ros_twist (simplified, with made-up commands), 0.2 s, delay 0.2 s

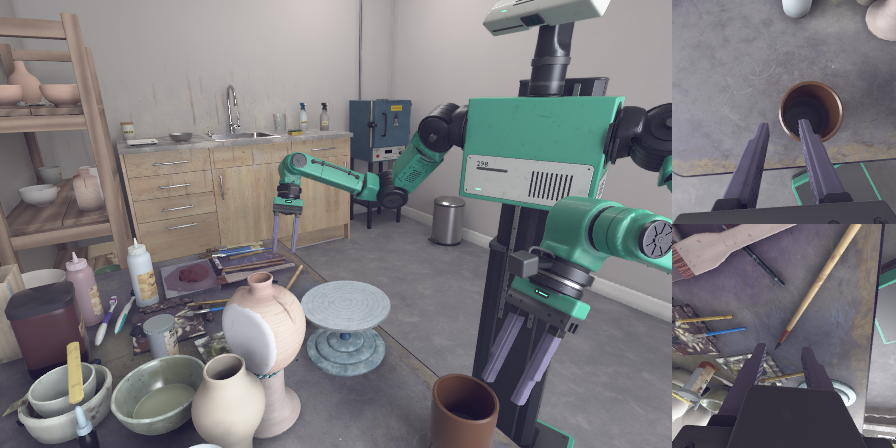R 295 -534 861, 39 22 -89, -73 66 -16, 40. L 472 98 900, 44 -16 -88, -34 -94 1, 33. Camera 899 173 1259, -72 -61 -34, -65 76 -1

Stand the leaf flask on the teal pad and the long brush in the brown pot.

right_twist: {linear: {x: -0.130, y: -0.057, z: -0.073}, angular: {x: 0.32, y: -0.02, z: -0.49}}
right_gripper: {position: 0.037}
left_twist: {linear: {x: 0.000, y: -0.001, z: -0.002}, angular: {x: 0.01, y: 0.01, z: 0.00}}
left_gripper: {position: 0.033}
